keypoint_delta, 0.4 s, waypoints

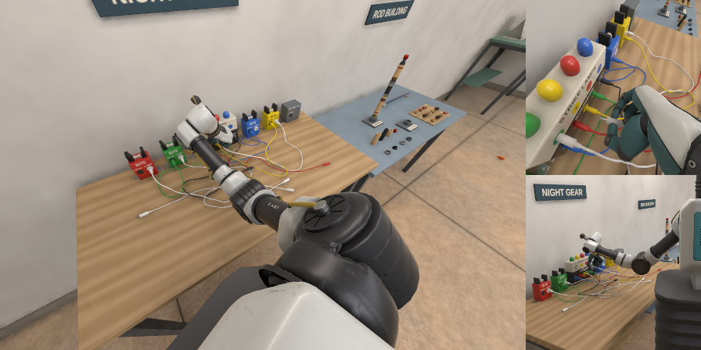R -189 524 627, -40 89 20, 80 23 55, 1, tips 17 35 107, 20 56 108, 6 45 63, -10 43 56, -22 41 51. Base. Head -51 49. Camera 627, 1 76 65, 100 -2 0

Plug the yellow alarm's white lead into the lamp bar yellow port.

R490502505507502505500499499t501513493i501488493m500500500r500500500l501499501 B500500500
